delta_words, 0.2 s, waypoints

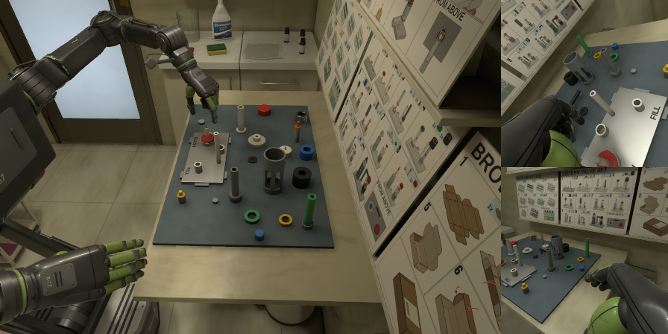R -254 492 319, 0 76 65, 97 -16 19, 96, tips 15 -12 123, 21 106 124, 4 106 125, -13 107 122, -28 104 102. L -143 534 827, -1 100 -3, -83 0 56, 46, tips 15 -6 125, 15 -89 125, 6 -44 75, -10 -41 66, -21 -39 59. Base. Camera 674, 0 67 74, 100 0 0

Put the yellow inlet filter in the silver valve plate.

R right 0 L left 8 up 29 near 38 cw 2 close 16t500487500i500511500m500500500r500500500l500500499
